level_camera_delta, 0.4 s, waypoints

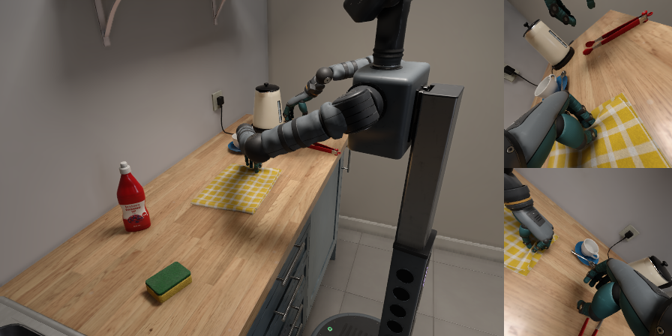R 156 487 1347, 0 100 0, -91 0 42, 35, tips 15 22 124, 21 72 126, 4 72 126, -12 73 122, -28 75 109. L -4 622 1225, 0 100 3, -23 3 -97, 6, tips 14 -29 124, 21 -49 125, 4 -50 126, -13 -47 122, -28 -51 109. Camera 639, -2 45 89, 100 4 0

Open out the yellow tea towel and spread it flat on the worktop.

R499500499500500500501t500500500i500500500m500499500r500500500l500500500 L500503498500500500494t503473491i499511495m500507496r500500500l500501500
